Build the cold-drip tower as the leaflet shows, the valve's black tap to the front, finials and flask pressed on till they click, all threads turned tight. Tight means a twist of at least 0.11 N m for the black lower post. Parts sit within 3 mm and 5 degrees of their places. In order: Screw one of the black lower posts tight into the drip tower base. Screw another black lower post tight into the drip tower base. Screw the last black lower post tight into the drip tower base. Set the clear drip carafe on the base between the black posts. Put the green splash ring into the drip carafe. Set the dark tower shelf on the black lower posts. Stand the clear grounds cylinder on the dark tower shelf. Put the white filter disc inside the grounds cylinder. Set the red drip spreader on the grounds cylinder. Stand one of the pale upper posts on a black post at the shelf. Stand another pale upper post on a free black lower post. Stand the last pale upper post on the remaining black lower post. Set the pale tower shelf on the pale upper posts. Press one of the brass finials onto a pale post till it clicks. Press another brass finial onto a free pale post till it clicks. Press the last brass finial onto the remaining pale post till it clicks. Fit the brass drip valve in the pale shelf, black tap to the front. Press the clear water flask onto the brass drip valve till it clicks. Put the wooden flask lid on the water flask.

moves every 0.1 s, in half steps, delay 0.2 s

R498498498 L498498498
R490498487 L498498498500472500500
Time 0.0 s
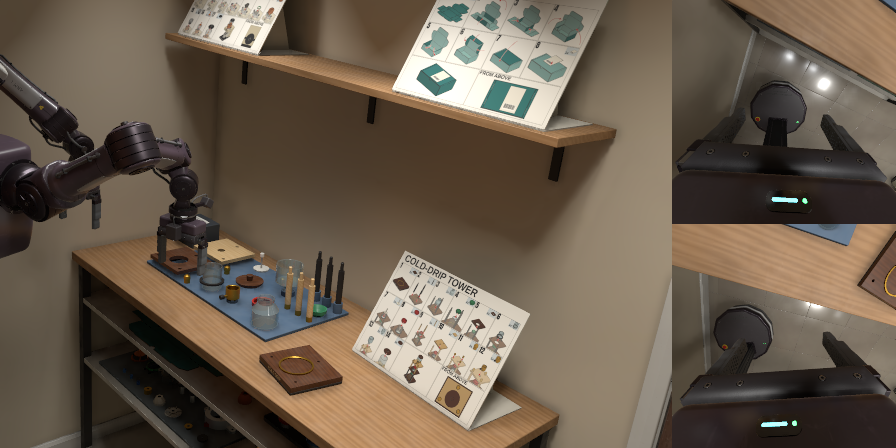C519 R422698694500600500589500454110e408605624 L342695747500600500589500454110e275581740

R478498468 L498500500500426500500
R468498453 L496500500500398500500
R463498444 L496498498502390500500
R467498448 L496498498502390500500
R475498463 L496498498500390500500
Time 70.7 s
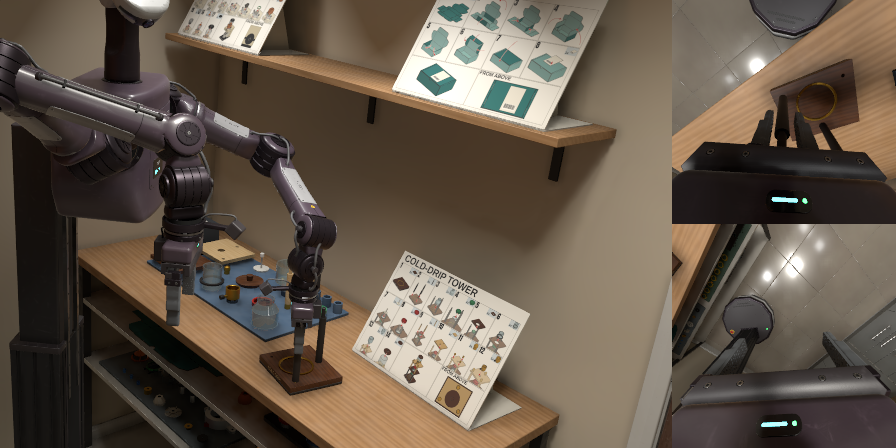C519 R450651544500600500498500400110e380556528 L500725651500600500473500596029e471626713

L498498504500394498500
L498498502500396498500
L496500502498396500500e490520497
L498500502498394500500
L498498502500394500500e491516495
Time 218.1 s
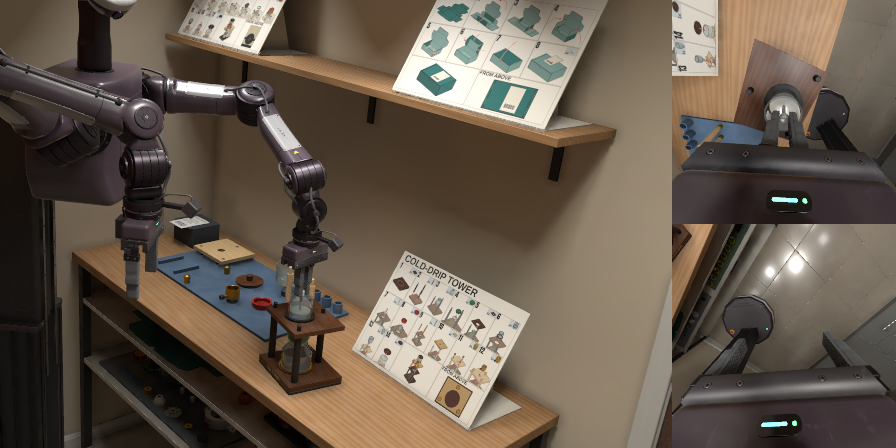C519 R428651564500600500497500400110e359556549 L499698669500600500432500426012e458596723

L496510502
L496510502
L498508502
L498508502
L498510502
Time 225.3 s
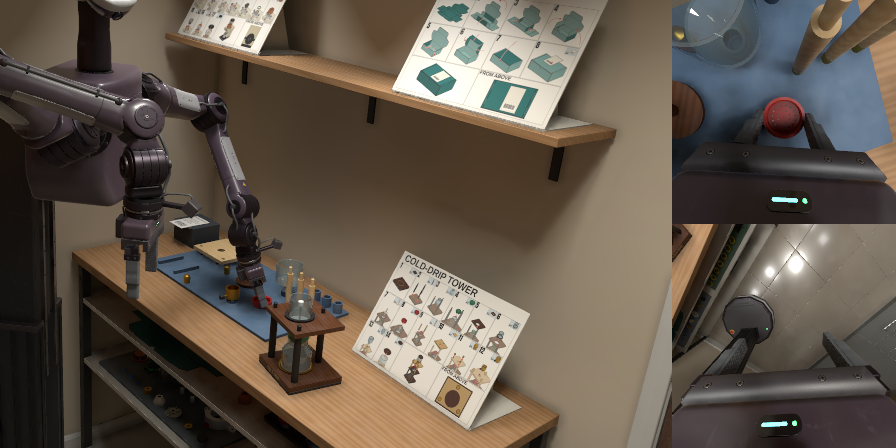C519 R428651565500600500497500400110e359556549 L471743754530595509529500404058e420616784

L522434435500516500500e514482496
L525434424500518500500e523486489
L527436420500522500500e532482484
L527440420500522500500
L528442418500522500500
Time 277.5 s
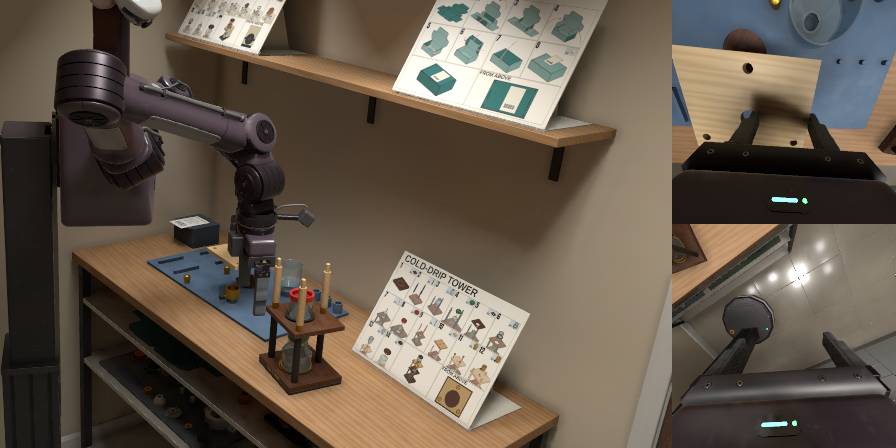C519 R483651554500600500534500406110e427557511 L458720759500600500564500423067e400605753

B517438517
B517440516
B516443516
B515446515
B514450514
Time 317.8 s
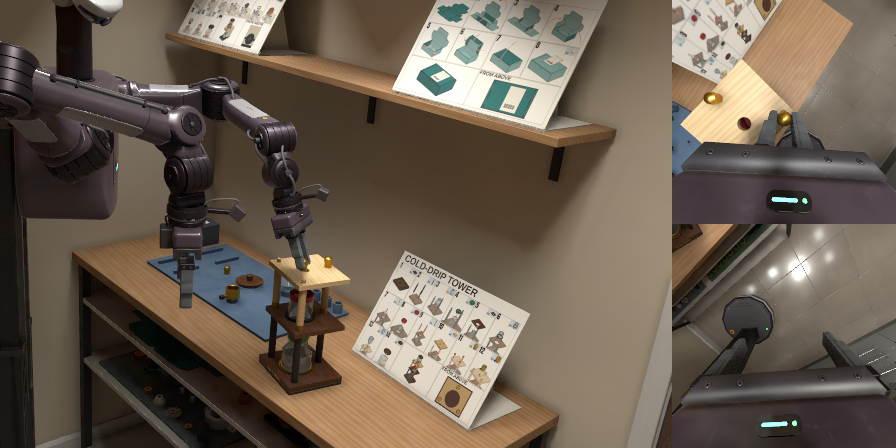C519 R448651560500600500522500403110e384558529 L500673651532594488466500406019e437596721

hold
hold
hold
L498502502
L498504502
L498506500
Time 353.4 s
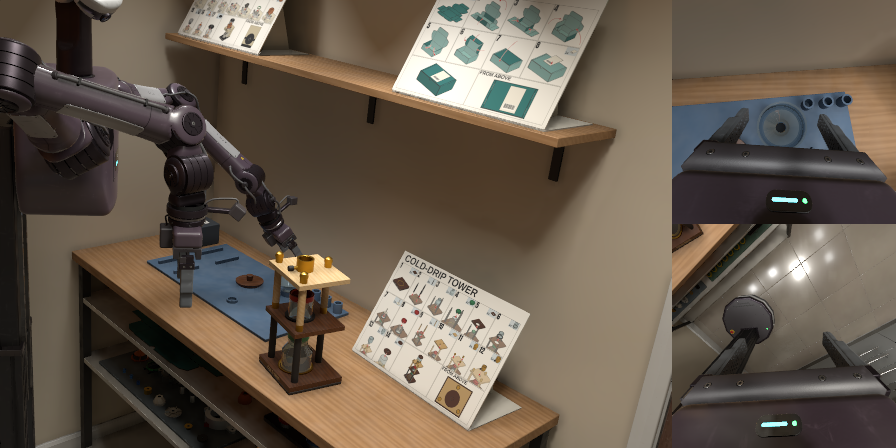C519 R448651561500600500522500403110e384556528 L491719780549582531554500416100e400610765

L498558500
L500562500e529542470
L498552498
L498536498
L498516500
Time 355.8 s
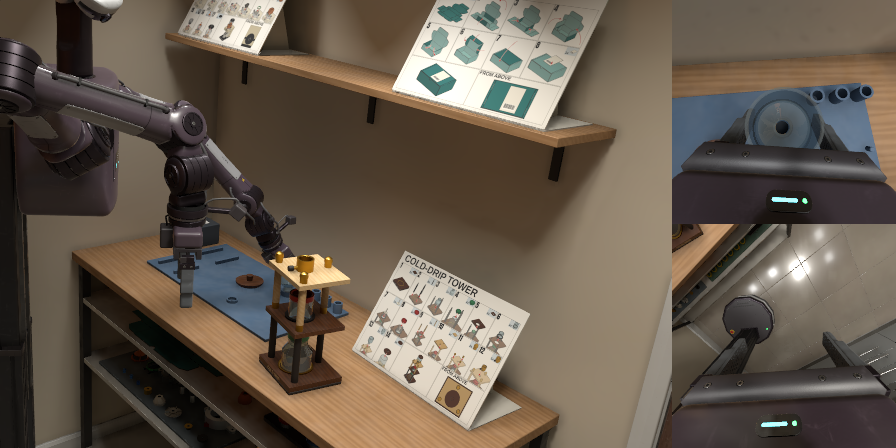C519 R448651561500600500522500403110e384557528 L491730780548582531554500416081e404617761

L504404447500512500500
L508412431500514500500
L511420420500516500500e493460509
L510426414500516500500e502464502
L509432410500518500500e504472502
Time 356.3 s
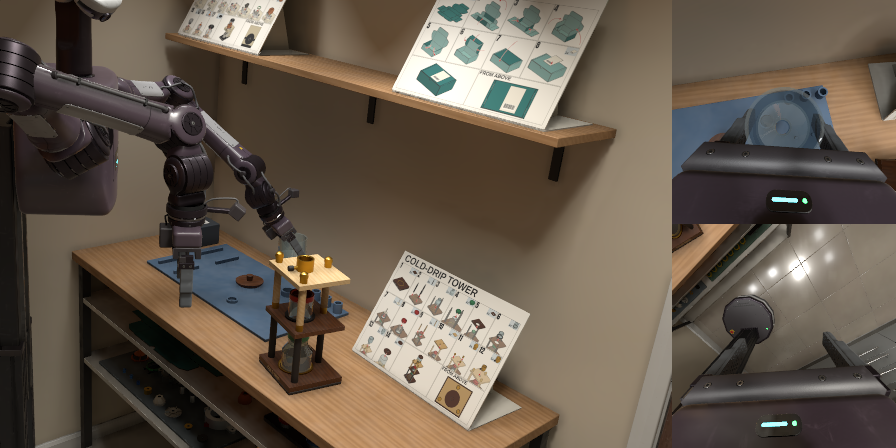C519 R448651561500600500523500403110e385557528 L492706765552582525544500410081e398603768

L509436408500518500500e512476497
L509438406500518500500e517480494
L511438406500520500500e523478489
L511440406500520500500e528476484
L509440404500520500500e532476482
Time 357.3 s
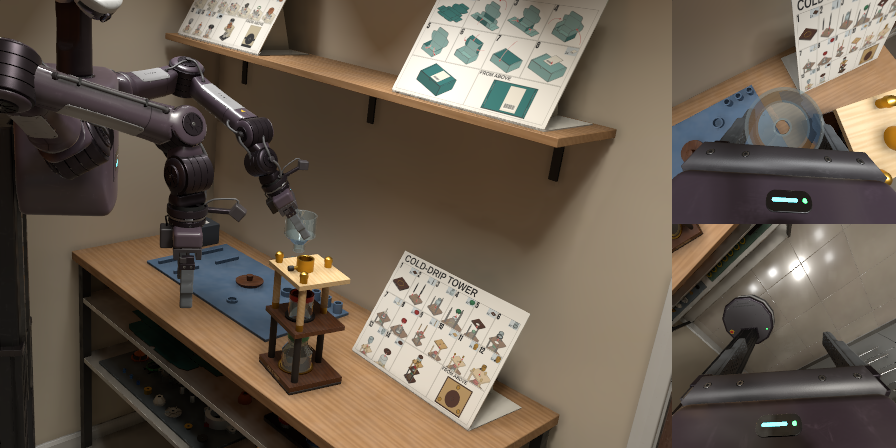C519 R448651561500600500523500403110e385557528 L498672714557582506510500400081e409589761

L507440405500520500500
L509442404498518500500
L509448404498518500500e539472453
L507454407500520500500
L507466410500520498500
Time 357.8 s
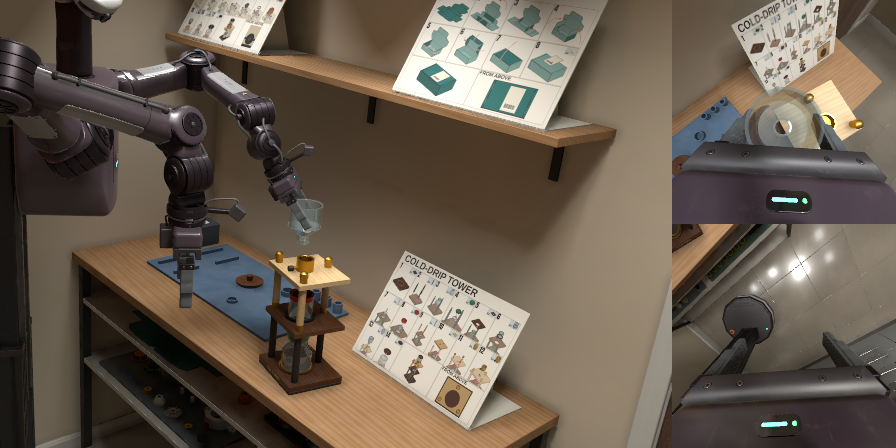C519 R448651560500600500522500403110e384557528 L501657687557582495491500400081e419582750

L505488427500516498500
L502510449500510500500
L501522472500506500500
L499526490e509510491
L496518500e503504496
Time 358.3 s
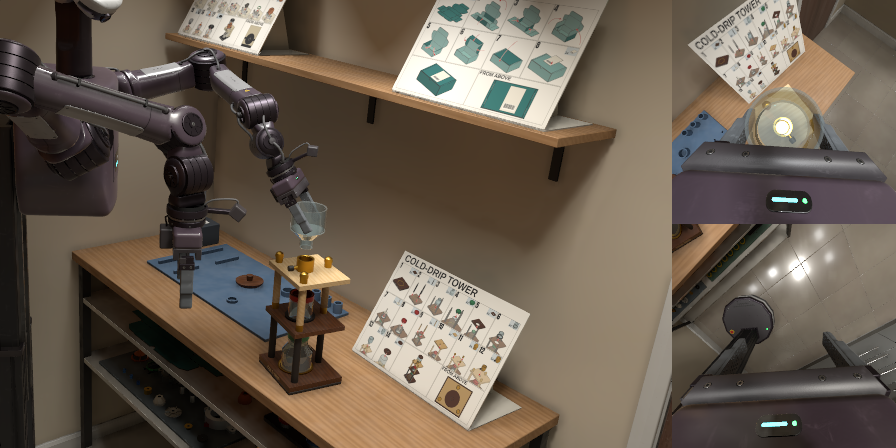C519 R448651560500600500522500403110e384557528 L503655669556582488479500402081e426581741

hold
hold
hold
hold
hold
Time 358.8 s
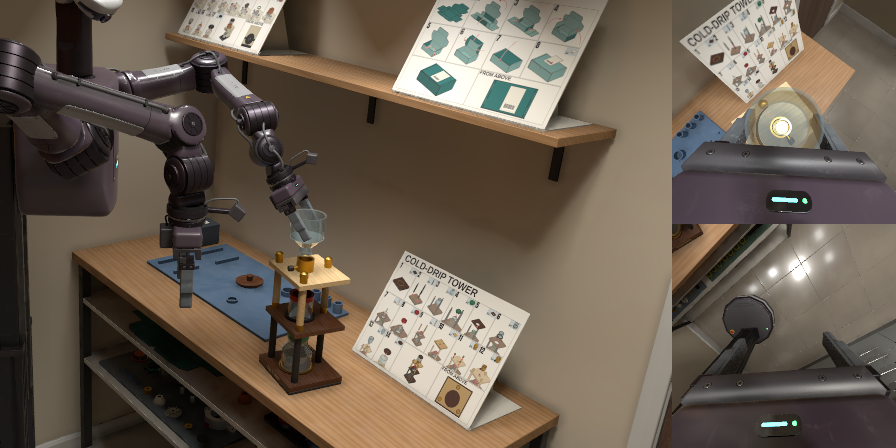C519 R448651560500600500522500403110e384557528 L502658669556582488478500402081e427582740

L497498504
hold
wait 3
L498500502
L500502504
L498506504
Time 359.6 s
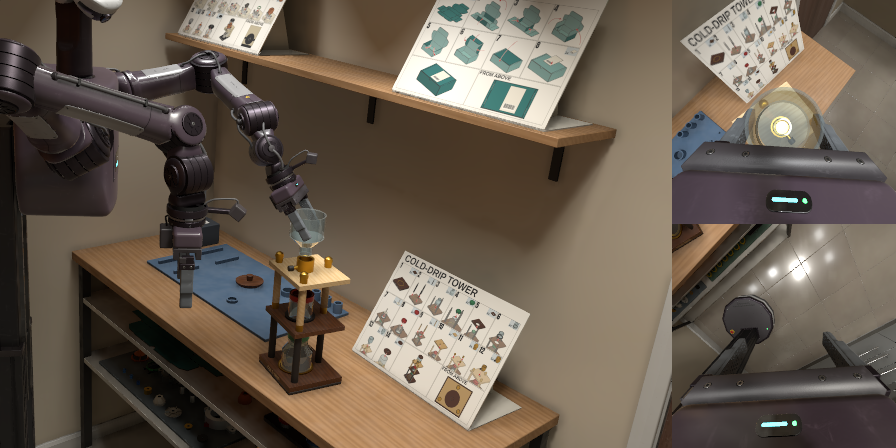C519 R448651560500600500523500403110e384557528 L502658669556582488478500402081e427582740

L497508504
L496508502
L496508502
L496508502
L496508502
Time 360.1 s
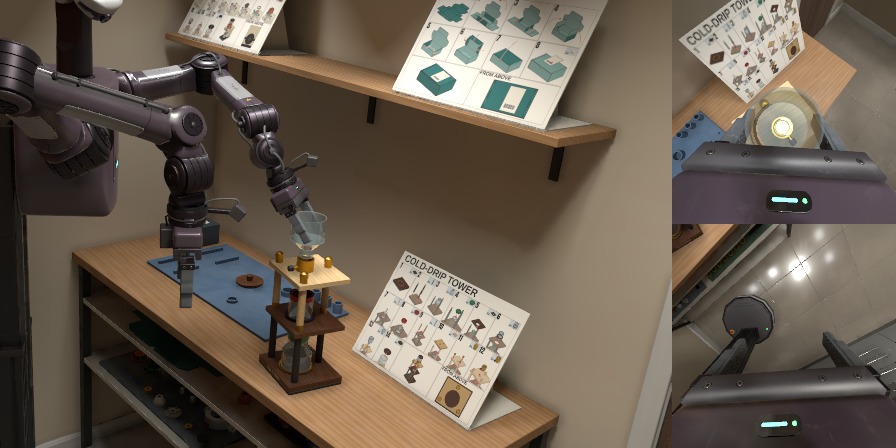C519 R448651560500600500522500403110e384557528 L503660669556582488479500402081e427583740

L496508500
L498508500
L498508502
L496508502
L496506502
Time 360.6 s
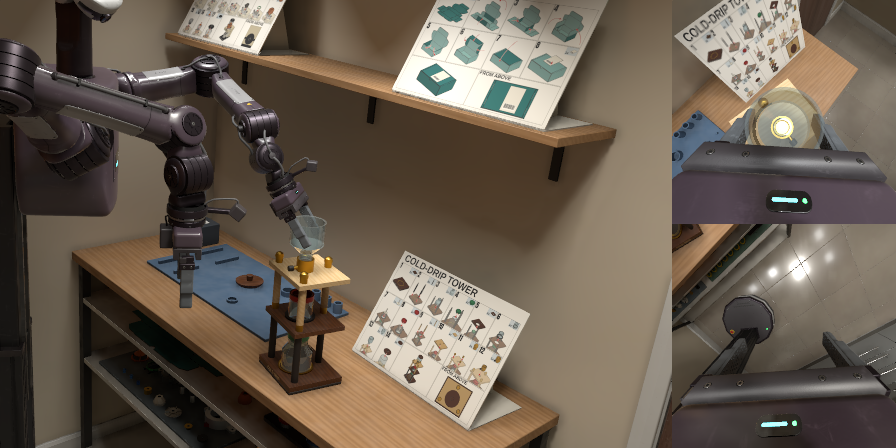C519 R448651560500600500522500403110e384557528 L503663669556582488478500402081e427585740

hold
hold
L496506502
L496510502
L496514502
L496518502
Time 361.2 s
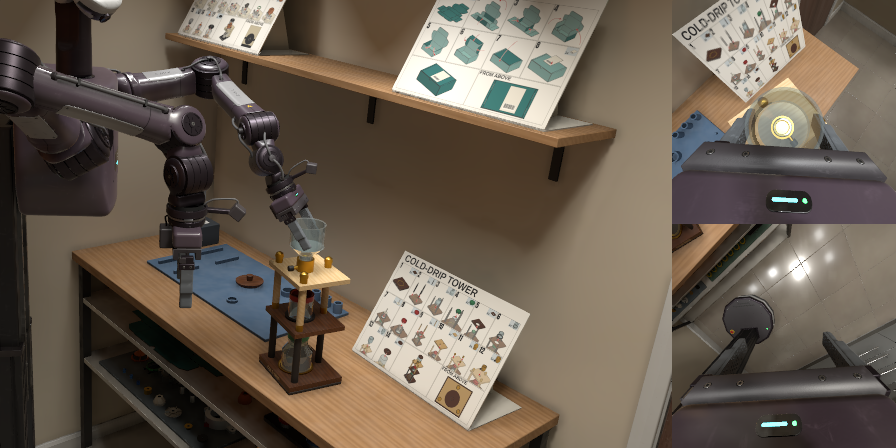C519 R448651560500600500523500403110e385557528 L503664669556582488478500402081e427585740

L498524502
L498528502
L496532502
L496534502
hold
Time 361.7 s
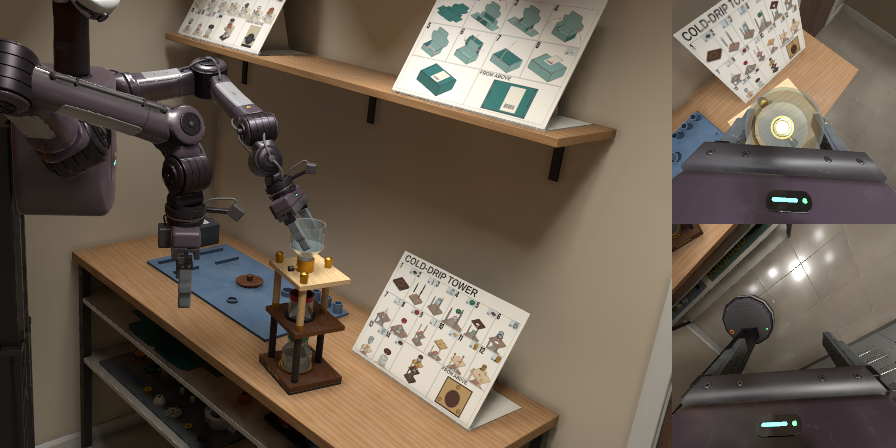C519 R447651560500600500523500403110e385557528 L503664669557581488479501402082e428586740

L498534502
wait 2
L497528504
L497522504
L496516502e500500500
L496510502e500500500
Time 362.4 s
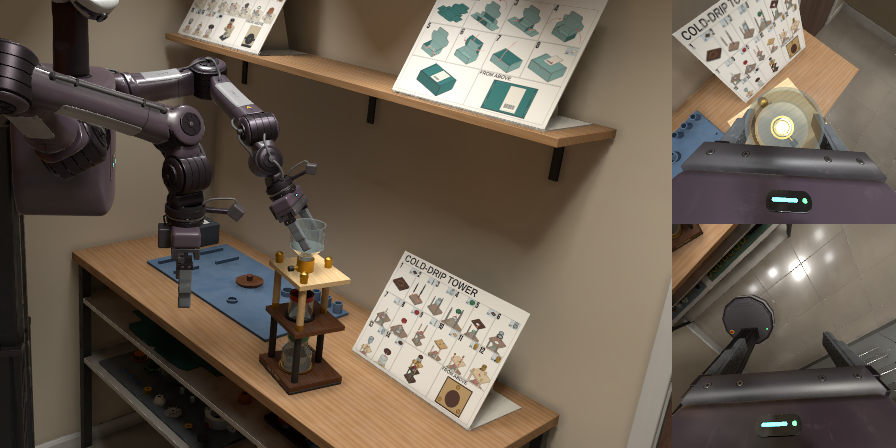C519 R447651560500600500522500403110e385557528 L503664669557581488479500402081e428586740

L496504502e500500500
L496500502500500500517e500500500
L496498502e500500500
Le500500500
hold
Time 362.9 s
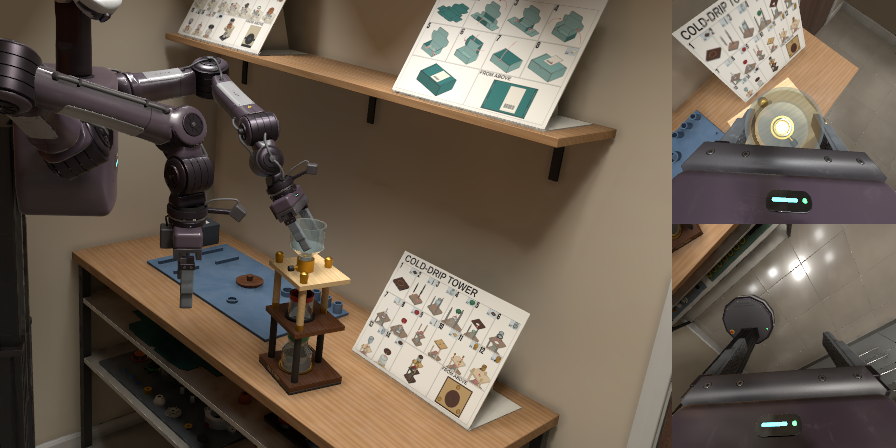C519 R448651560500600500522500403110e385557528 L503664669556582488479500402081e427585740

hold
hold
hold
hold
L498474500
L496446502
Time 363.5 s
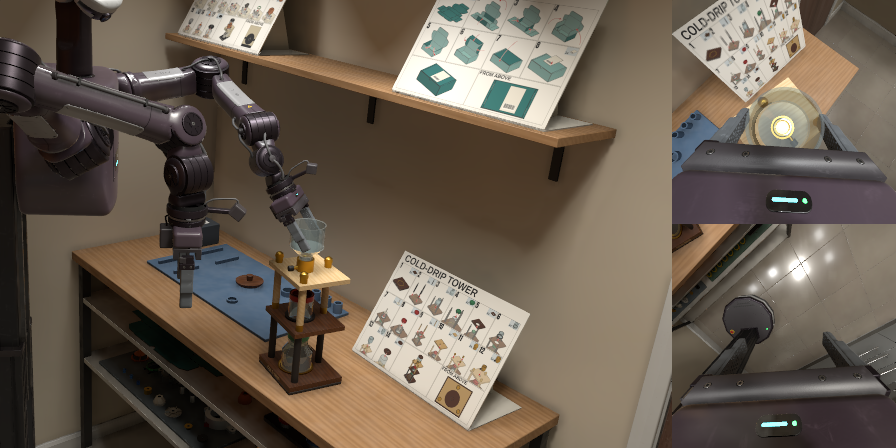C519 R448651560500600500522500403110e384556528 L503664669556582488479500402098e427585740

L496418502e488460501
L495404505500500500460e486452500
L492408515500498500460e482456504
L487424528500494500460e479466513
L481454547500488500500e475480523
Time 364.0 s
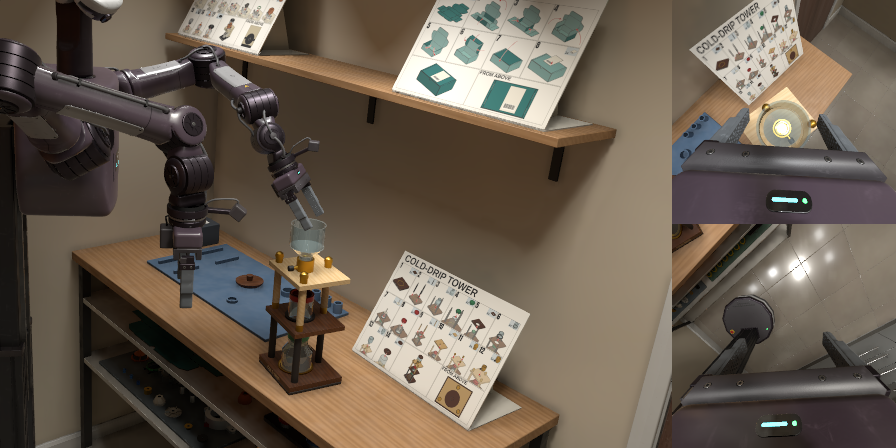C519 R448651560500600500522500403110e384557528 L503648670556582488479500402098e425577741

L475484563500484500500
L471516578500482500460
L468540588500480500462
L466558587500480500500e465528546
L468564582500480500500e465530543
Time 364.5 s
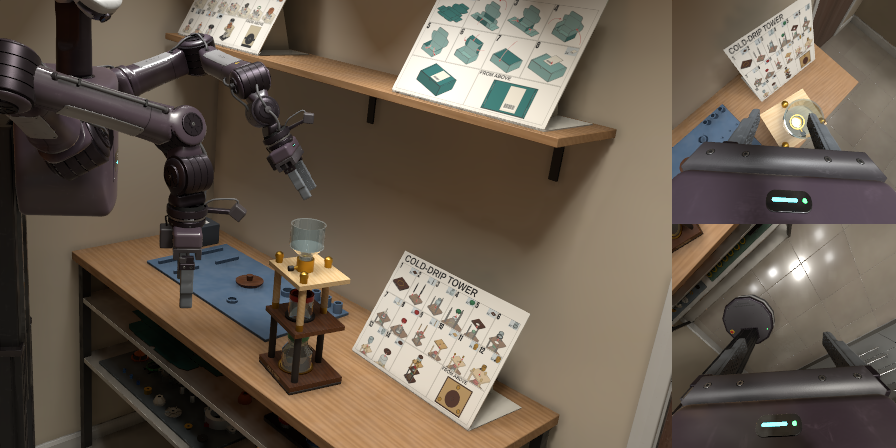C519 R448651560500600500523500403110e385557528 L498639683557582495490500400061e417574749

L467568580500480500500e466536538
L469570578500480500500e464536537
L469568578500480500500e462534535
L467568580500480500500e458534533
L467570580500480500500e459534529
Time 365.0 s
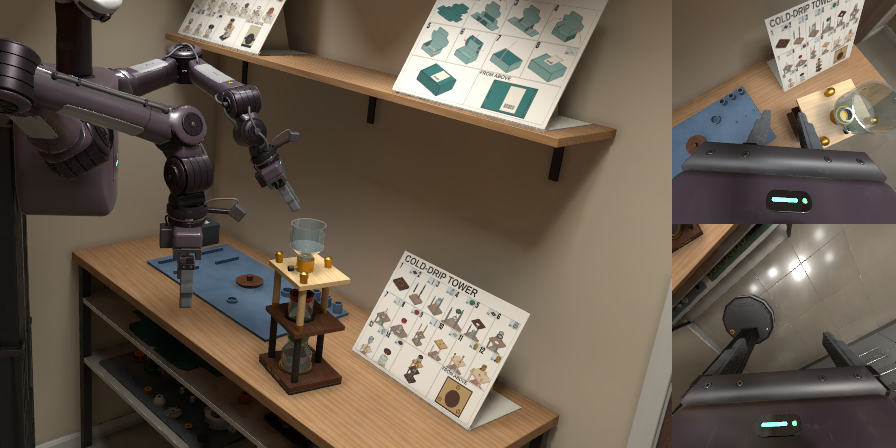C519 R448651560500600500522500403110e384556528 L489659708557582506511500401037e405584763

L467570580500482500500e461530525
L469568580500482500500
L469566578500480500500
L467568578500480500500
L469568578500482500500
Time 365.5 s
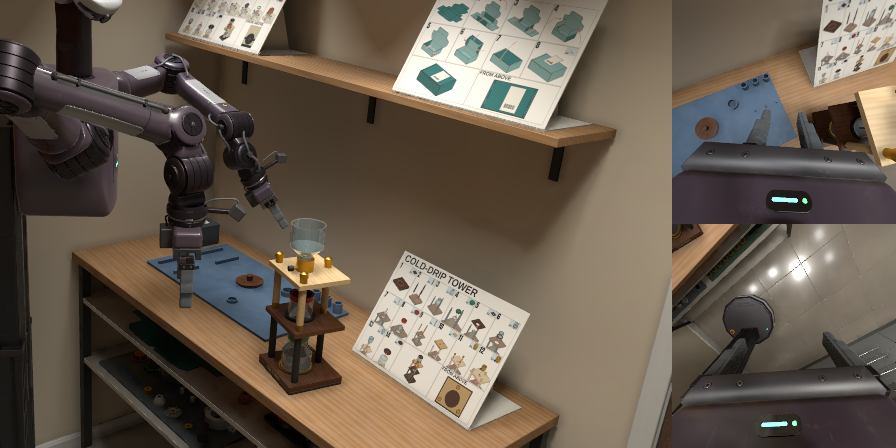C519 R448651561500600500522500403110e384557528 L481678730555582517529500404037e393593770

L469568578500482498500e467522512
L467568578500480498500e473520507
L467568578500480500500e481520506
L469568576500482500500e480528504
L469568576500482500500e482532502
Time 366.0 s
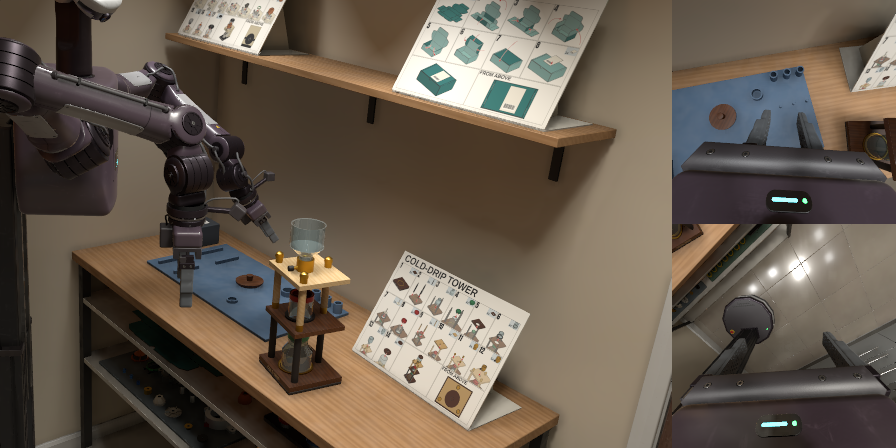C519 R448651561500600500522500403110e385556528 L474695750552582525545500411037e385599773

L467568578500480500500e492524501
L469566576500480500500
L469568574500482500500
L469570574500482500500e500534496
L469568574500482498500e505536493
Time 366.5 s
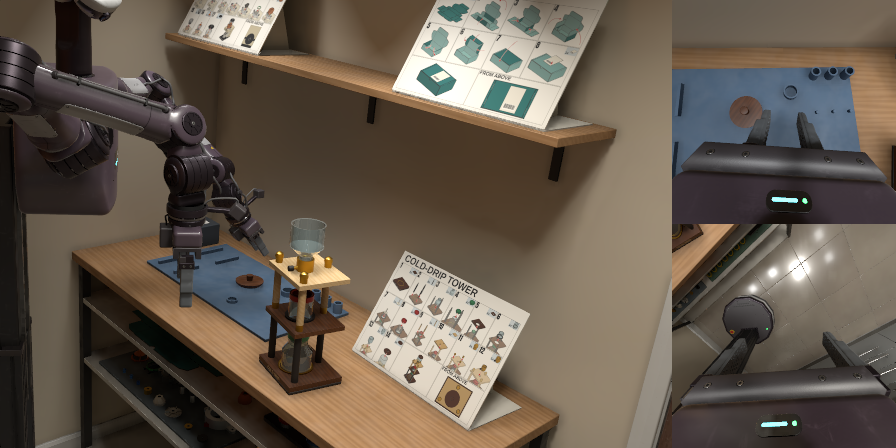C519 R448651561500600500522500403110e385556528 L465717774545582535562500421037e382607773

L471562564500484500500
L476554553500486500500
L484540534500490500500
L490526519
L495512507
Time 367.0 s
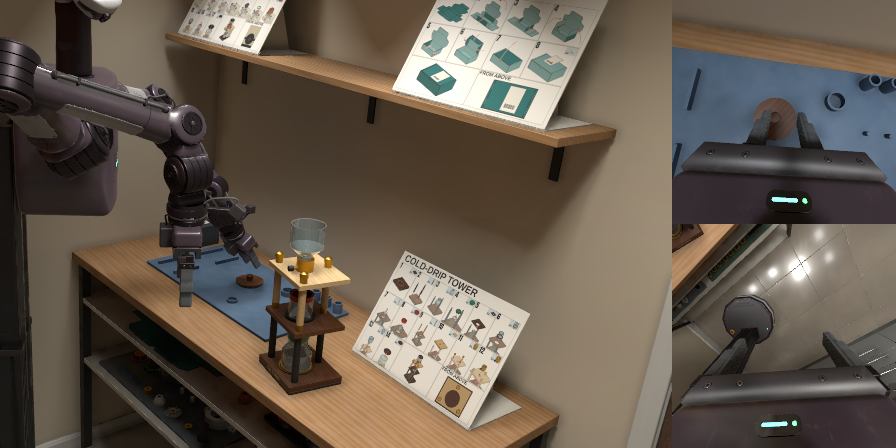C519 R448651561500600500522500403110e385557528 L458734792539582541573500431037e385616771

hold
hold
L498498500
hold
L498508498
L498526498
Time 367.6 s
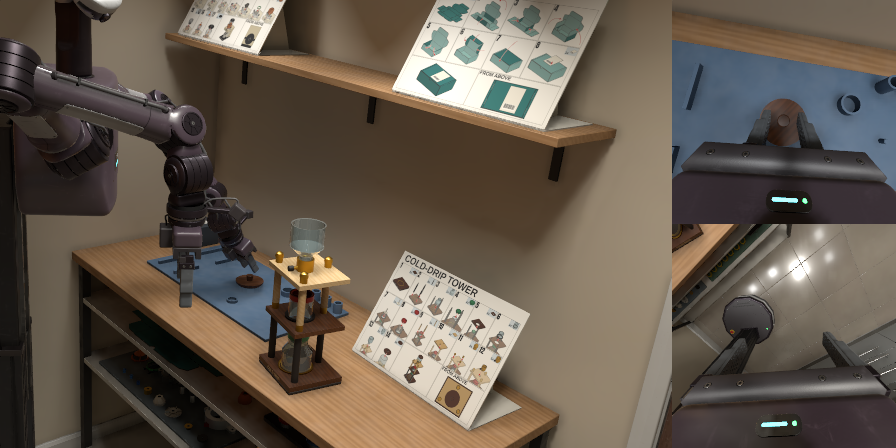C519 R448651561500600500522500403110e385557528 L458737793539582542573500432037e386617770

L500534498500498500500
L500530500
L498520500
L498508498
hold
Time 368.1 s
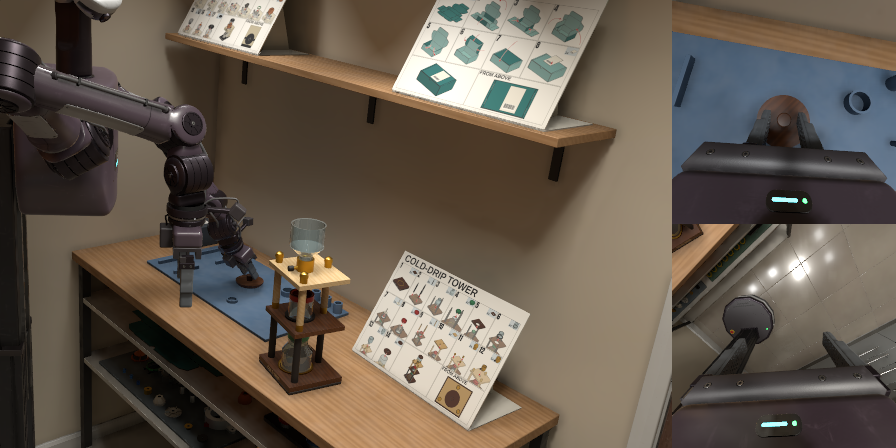C519 R448651561500600500522500403110e385557528 L458744794538582542574500433037e389622767

hold
L498498500502500500463
hold
hold
hold
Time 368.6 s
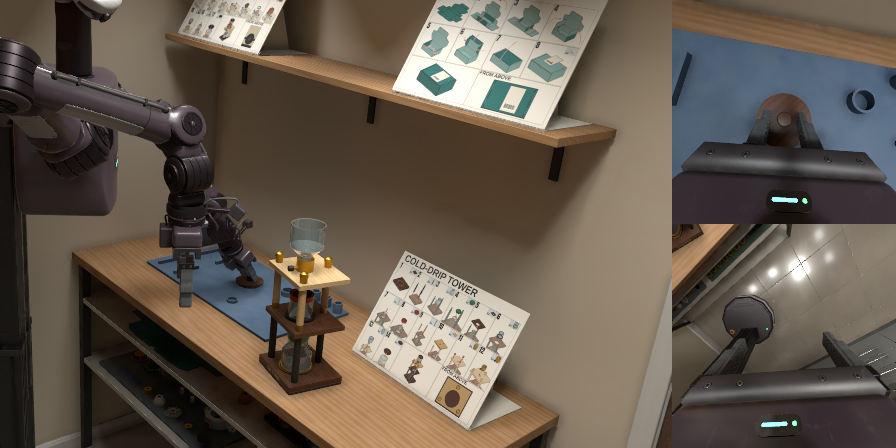C519 R448651561500600500522500403110e385557528 L458745793539582543574500433037e389623767

hold
hold
hold
hold
hold
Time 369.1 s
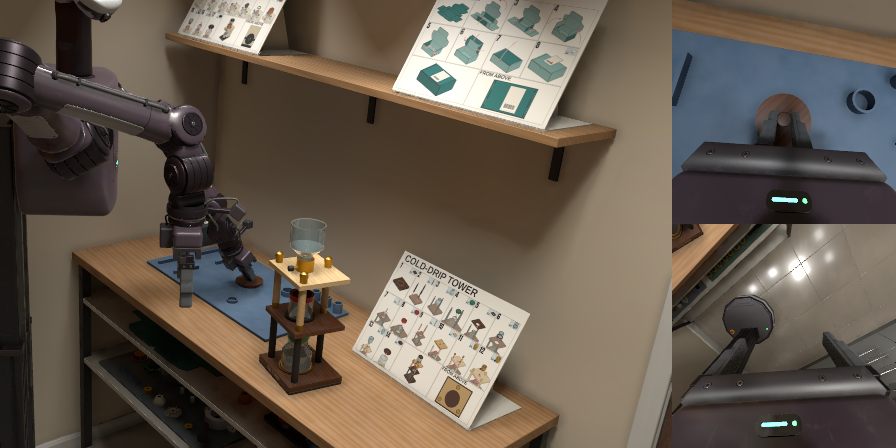C519 R448651561500600500522500403110e385557528 L458745793538582543574500433018e389623767

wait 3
L498498498
hold
hold
L500476496e499482506
L503454490500502498500e488466516
L508436469500508500500e478458519
L516424448500514500500e474456519
L522418435500516500500
L525420426500518500500
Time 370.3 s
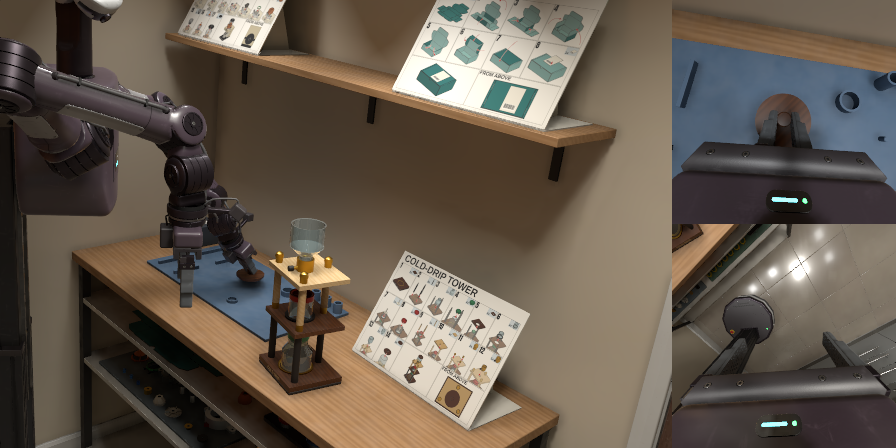C519 R448651561500600500522500403110e385556528 L459734789540582541571500430018e384614771

L527422424500518500500
L527424422500518500500
L527426422500520500500e500476502
L527426422500520500500e506478501
L527428422500518500500e514480500
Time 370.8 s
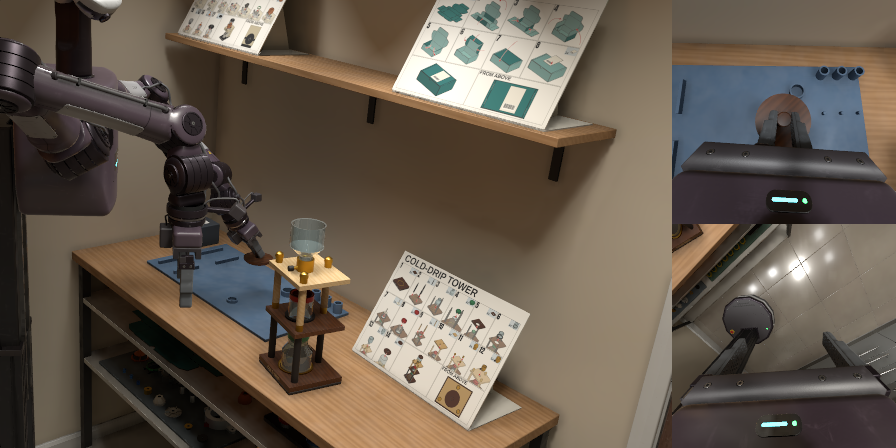C519 R448651561500600500522500403110e385556528 L467712768547582533558500418018e380606774

L527428420500518500500
L529426420500520500500
L527426420500520500500
L527426420500520500500
L527428420500520500500e543478487
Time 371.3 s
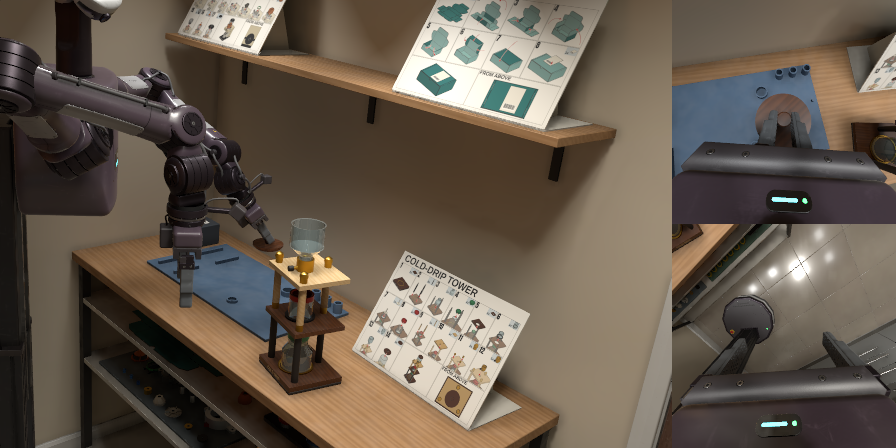C519 R448651561500600500522500403110e385557528 L474692746552582524542500409018e384601773

L527428420500518500500e553472486
L527426420500518500500e552472480
L525426420500520500500e550470478
L525426420500520500500
L527426420500518500500
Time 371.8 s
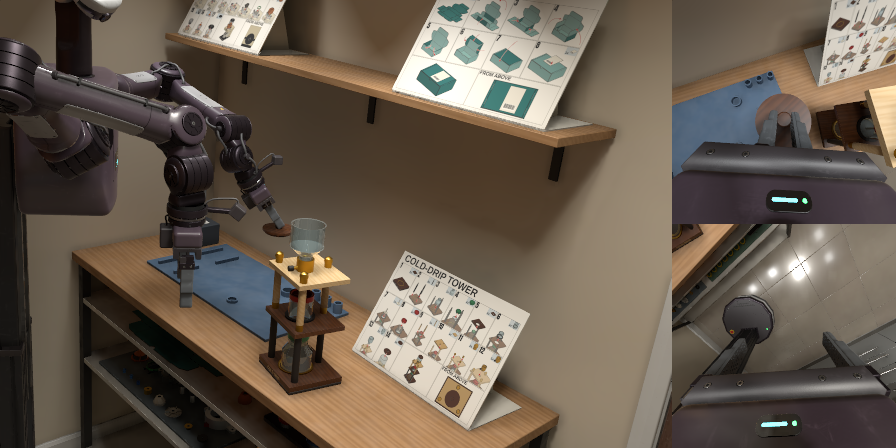C519 R448651561500600500522500403110e385557528 L482672724556582514524500403018e397594768

L525426420500518500500
L525428422500520500500
L525428422500520500500e544462462
L525428420500520500500e543460459
L524428418500520500500e543464455
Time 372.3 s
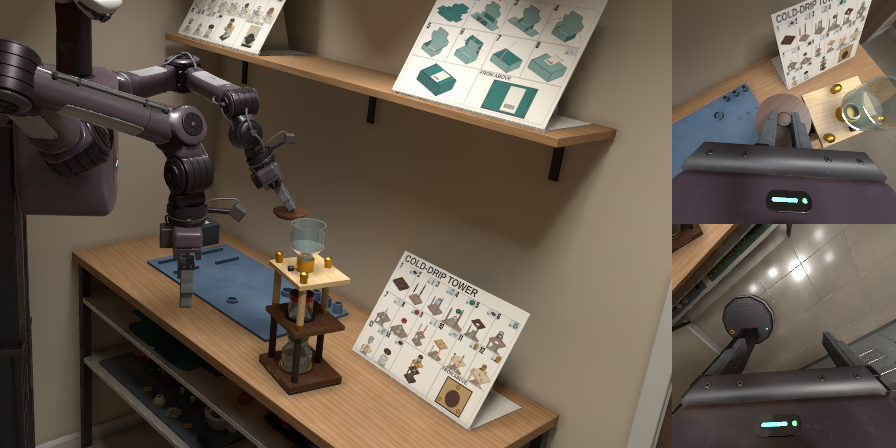C519 R448651560500600500523500403110e385557528 L489654704557582505508500400018e407587761

L526434416500520498500e541468453
L526444416498520498500
L525466424498520500500
L521492437500518500500
L513522454500512498500
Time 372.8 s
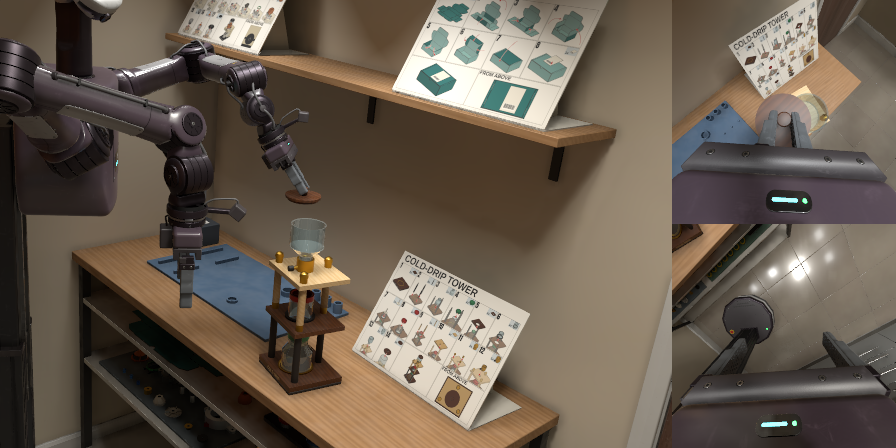C519 R448651560500600500522500403110e384557528 L497635679557582492487500401018e421577746

L507544473500506498500
L501544490
L498532498500502500500e506512497
L496518500e502506500
Le502502498
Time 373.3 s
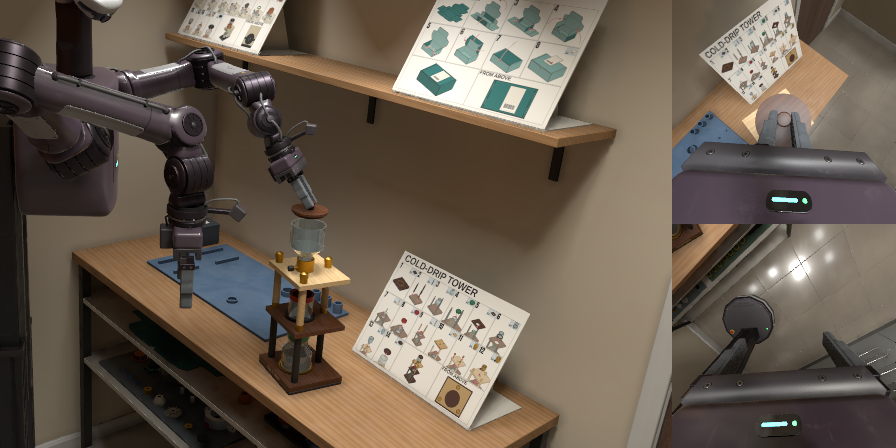C519 R448651560500600500523500403110e384557528 L500643669556582488479500402018e425581742

hold
hold
hold
hold
L497498504
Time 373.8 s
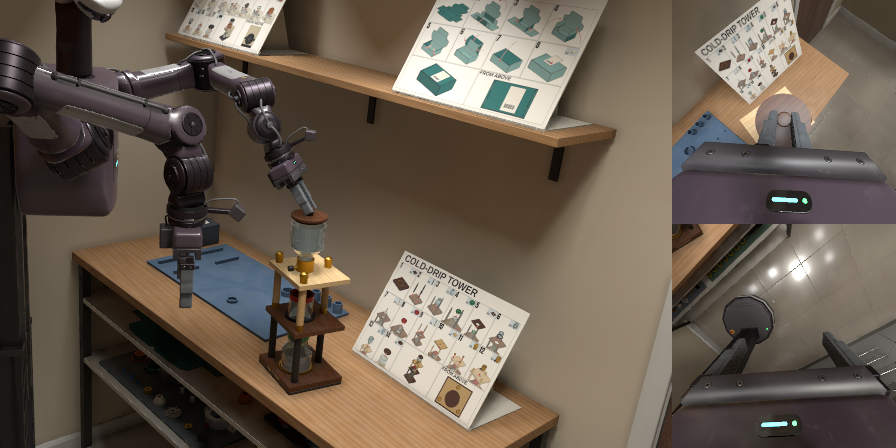C519 R448651560500600500522500403110e384557528 L500645669556582488478500402018e425581742

L495498507
hold
hold
hold
L498500500
L498504500
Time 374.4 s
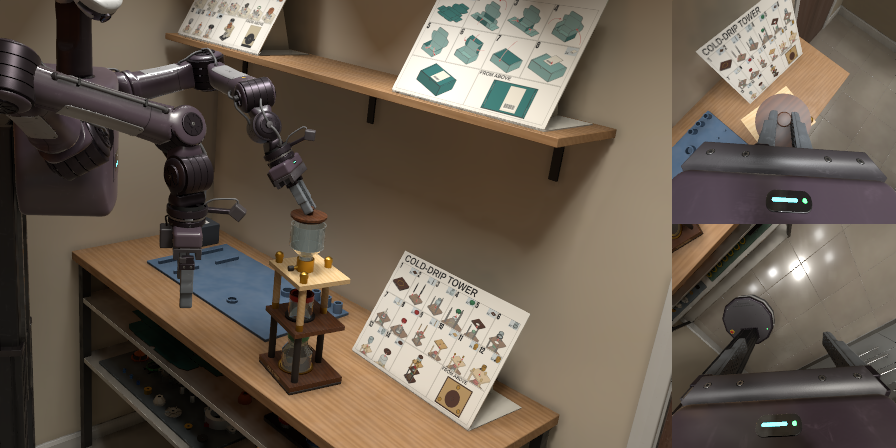C519 R448651560500600500523500403110e384557528 L500645670556582488478500402018e425581742

L498506502
L498508502
L496508502
L496508502
L496510502
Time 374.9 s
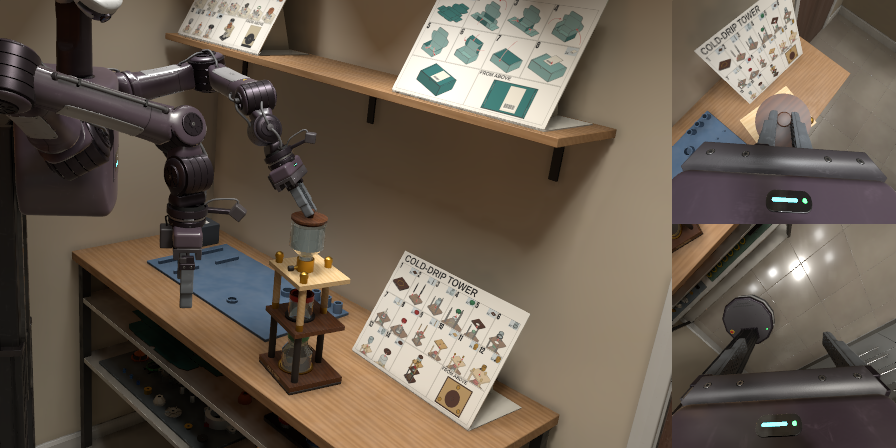C519 R448651560500600500522500403110e384557528 L501647670556582488478500402018e425582742

L496510502
L496508502
L496506500
L496506500
hold
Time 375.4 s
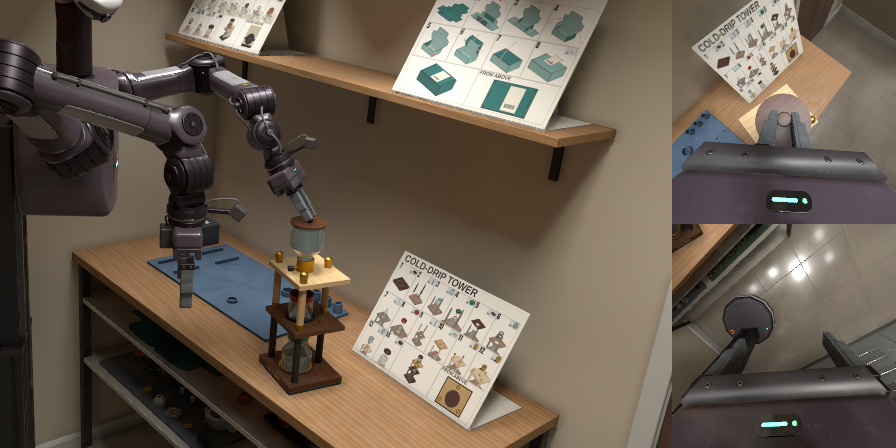C519 R448651560500600500522500403110e384557528 L500650670556582488479500402018e425584743

hold
hold
L498498502500500500500
hold
hold
hold
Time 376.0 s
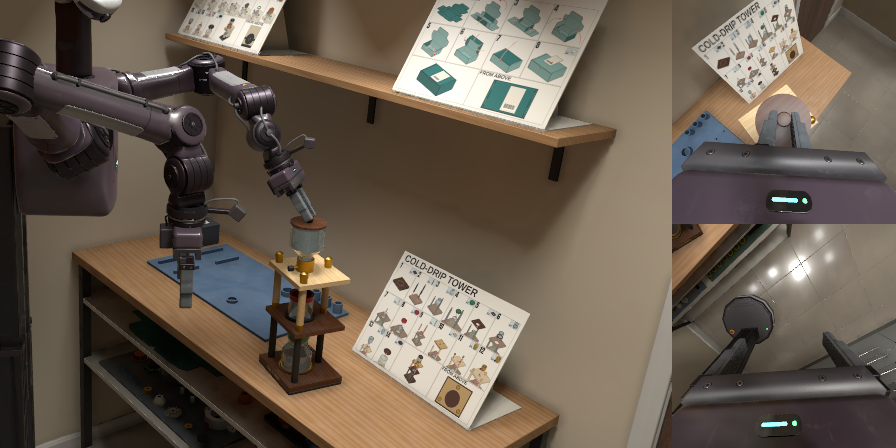C519 R448651560500600500522500403110e385557528 L501650670556582488479500402018e425584743

L496500500500500500516
hold
hold
hold
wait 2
L496496502
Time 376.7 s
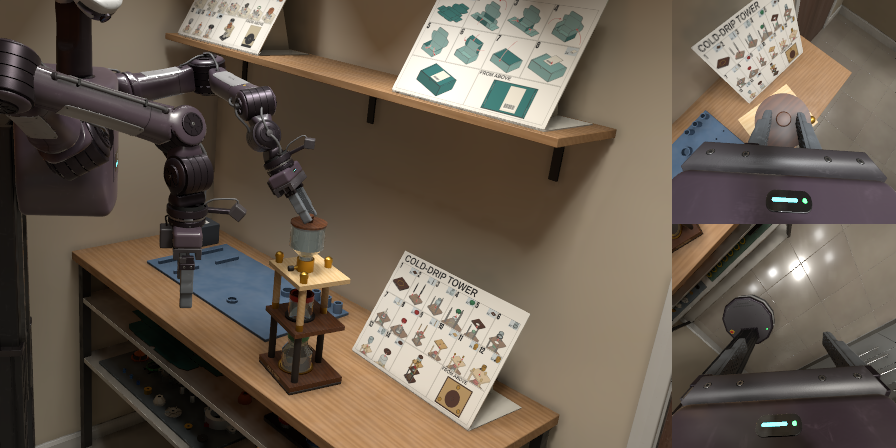C519 R448651560500600500522500403110e384557528 L501650670556582488479500402034e425584742

L496484502
L496466502500500500540
L486456504500500500540
L471456508500500500540
L443466513500500500540
L414476520500500500540e464484539
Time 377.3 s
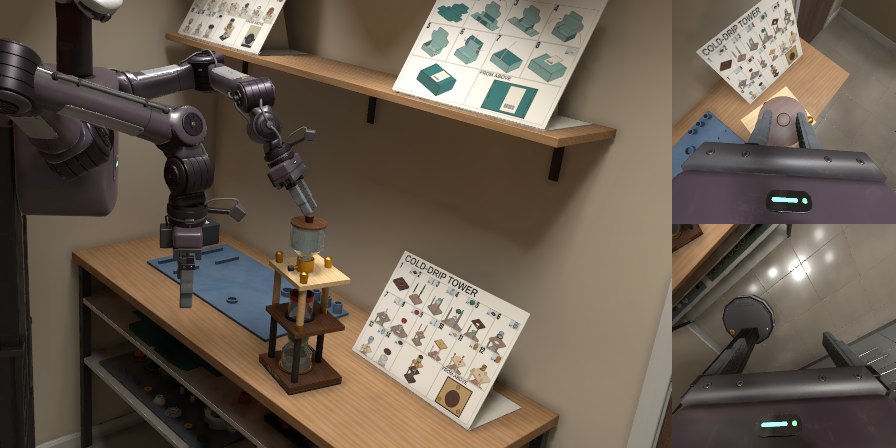C519 R448651560500600500522500403110e384557528 L499643670556582488478500402034e424581744

L394486525500500500540e457486543
L390494525500500500540e452476540
L398500522500500500527e454474534
L412500519e461484527
L433502514e468486520
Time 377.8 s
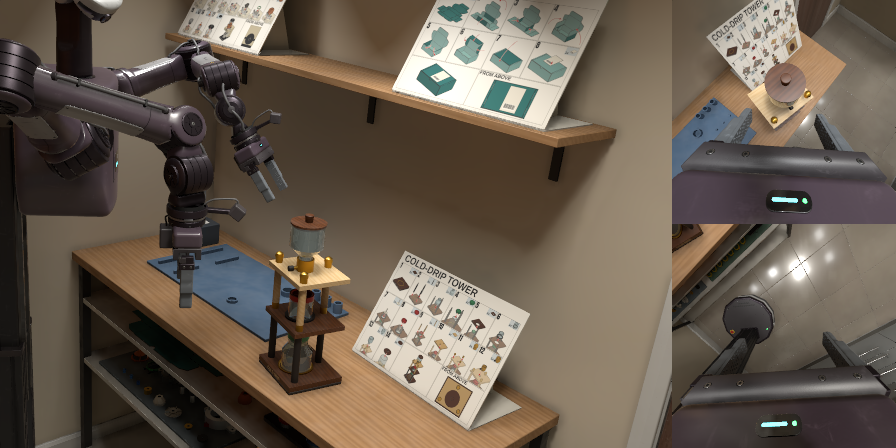C519 R448651561500600500522500403110e384557528 L477638675557582488478500402098e414577753

L453500510e473478511
L472500505e484482504
Le494492501
hold
hold
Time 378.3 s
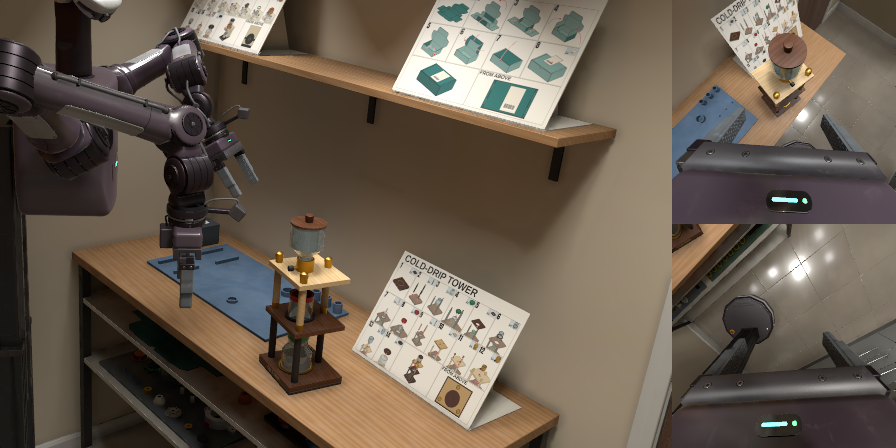C519 R448651560500600500522500403110e385557528 L461638678557582488479500402110e406571757

hold
hold
hold
hold
hold
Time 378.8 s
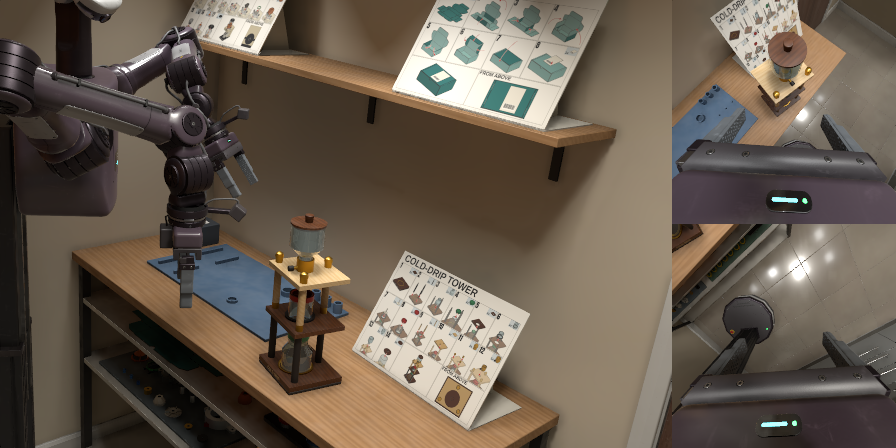C519 R448651560500600500522500403110e385557528 L461638678556582488478500402110e406571757

hold
hold
hold
hold
hold
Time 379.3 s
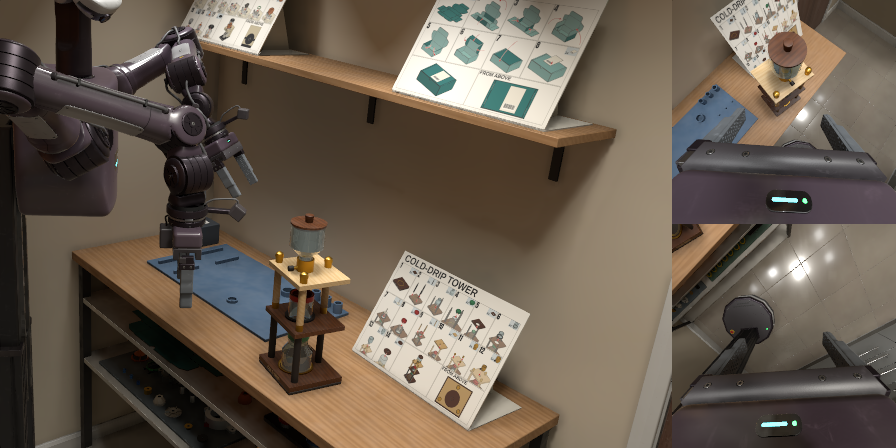C519 R448651560500600500522500403110e385557528 L461638678556582488478500402110e406571757

done
